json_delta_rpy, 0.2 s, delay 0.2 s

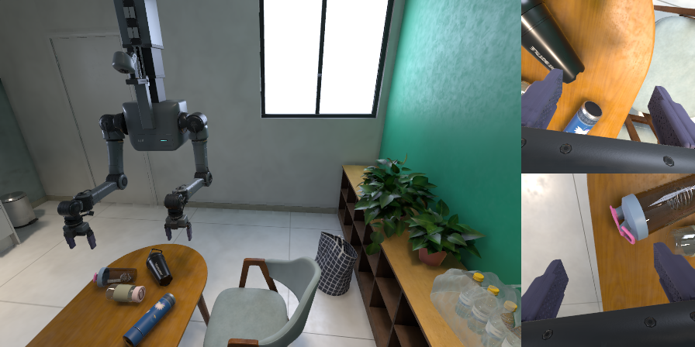R 491 -250 244, 0 0 -100, 0 100 0, 94. L 415 205 241, 0 0 -100, 0 100 0, 94. Base. Camera 1440 678 1018, -92 -5 -38, -5 100 -2

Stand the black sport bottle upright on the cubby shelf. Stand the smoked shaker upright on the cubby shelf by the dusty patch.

{"base": {"forward": 39.0, "left": -5.1, "turn_left": 1.2}}
